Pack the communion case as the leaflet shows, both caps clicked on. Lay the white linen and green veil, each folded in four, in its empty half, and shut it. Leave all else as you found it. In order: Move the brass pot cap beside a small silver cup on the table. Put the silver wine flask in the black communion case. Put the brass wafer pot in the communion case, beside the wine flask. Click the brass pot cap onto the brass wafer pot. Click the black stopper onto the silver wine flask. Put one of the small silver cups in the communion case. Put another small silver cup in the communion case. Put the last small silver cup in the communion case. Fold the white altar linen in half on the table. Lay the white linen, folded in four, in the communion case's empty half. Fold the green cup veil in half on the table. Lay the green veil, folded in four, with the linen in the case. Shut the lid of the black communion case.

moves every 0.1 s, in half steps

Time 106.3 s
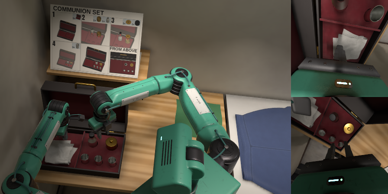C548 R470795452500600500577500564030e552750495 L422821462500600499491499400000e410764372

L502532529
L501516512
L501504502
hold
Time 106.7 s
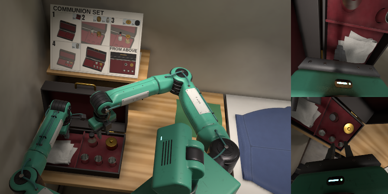C548 R470795452500600500577500564030e552750495 L422827468500600500491500400000e413766376

hold
hold
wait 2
L500496497
hold
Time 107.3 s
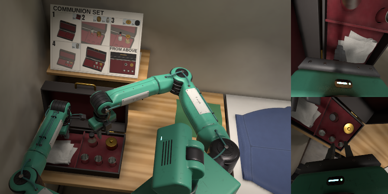C548 R470795452500600500577500564030e552750495 L422827468500600501491501400000e413766376

hold
hold
L502520496e504506509
L502540496498500501500
L502540496
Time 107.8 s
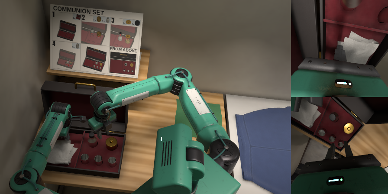C548 R470795452500600500577500564030e552750495 L422832468500600500491500400000e413767376

L503530498
L508520494
L511510492
L516502488
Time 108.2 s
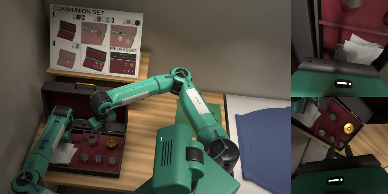C548 R470795452500600500577500564030e552750495 L423837467500600500491500400000e413770376

L519502486
L521502484
L521502484
L514502489
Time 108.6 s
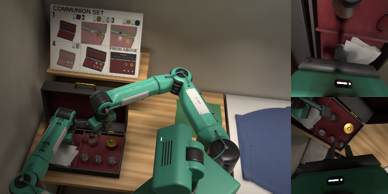C548 R470795452500600500577500564030e552750495 L427837465499600500491500400000e412771374

hold
hold
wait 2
L510502503
L516502508
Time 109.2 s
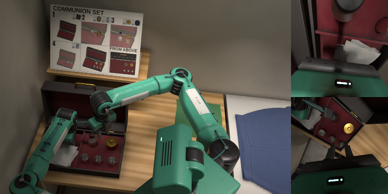C548 R470795452500600500577500564030e552750495 L429837465500600500491500400000e412771374

L517502510
L517502510
L517502510
L514502509
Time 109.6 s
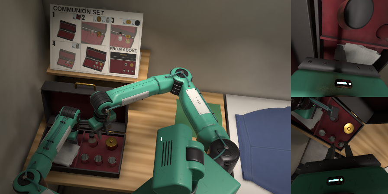C548 R470795452500600500577500564030e552750495 L432837467500600500491500400000e414771376

hold
L506502501
hold
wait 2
L492488499
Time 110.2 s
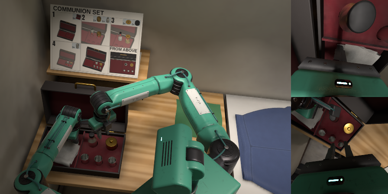C548 R470795452500600500577500564030e552750495 L432837468500600500491500400000e415771377

L480476500
L461480505e499484506
L450494507
L459504506
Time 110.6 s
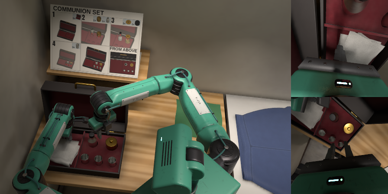C548 R470795452500600500577500564030e552750495 L423834469500600500491500400000e414768377

L478510501
L490512497
L497510492
L500506487
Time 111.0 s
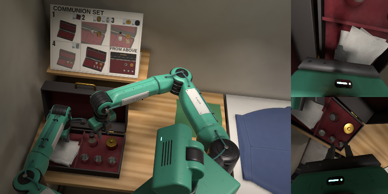C548 R470795452500600500577500564030e552750495 L421836469500600500491500400000e414770377

L500502483
L499502478
L497502477
L499502478
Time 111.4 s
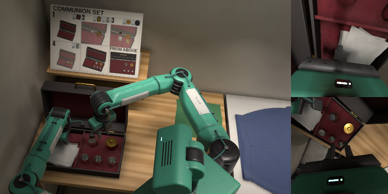C548 R470795452500600500577500564030e552750495 L421836465500600500491500400000e412770374

L500502480
hold
hold
L502502496
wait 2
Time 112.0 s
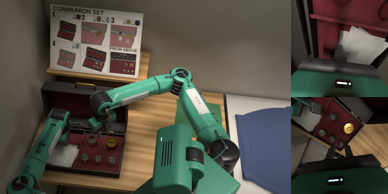C548 R470795452500600500577500564030e552750495 L421836463500600500491500400000e410770372

L501490492493500500500
L500480487486500501500
L501480484478500501500
L500488480474500502524
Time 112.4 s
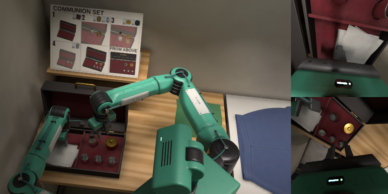C548 R470795452500600500577500564030e552750495 L421834462499600493491493401000e412768375

L500496483477500503500
L500500487484500502500
L501508492491500502500
L500514493
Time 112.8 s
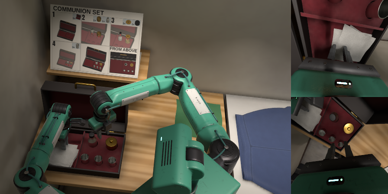C548 R470795452500600500577500564030e552750495 L420834459498598478491478403024e415768379

L499510488
L500502483
L500502477
L500502477
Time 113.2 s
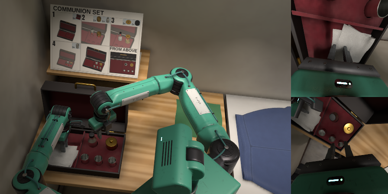C548 R470795452500600500577500564030e552750495 L420835456498597478491478403024e414768376

L499502478e490496487
L499502478
L500502480502500499500
L501502484507500500500
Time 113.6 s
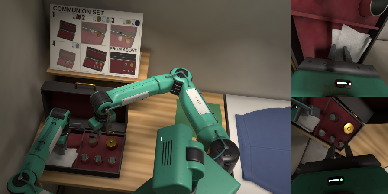C548 R470795452500600500577500564030e552750495 L420835452498598478491478403024e411767373

L500504490516500498500
L501506494523500497500
L501504494522500499500
L499502496519500498500
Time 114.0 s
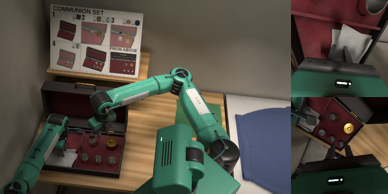C548 R470795452500600500577500564030e552750495 L420836451499600492491492401024e406769364

L500502497513500498500
L502502499509500498500
hold
hold
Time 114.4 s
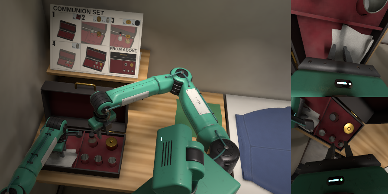C548 R470795452500600500577500564030e552750495 L420836451500600500490500400024e404770360

hold
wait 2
L497502510
L493502523
L490502530
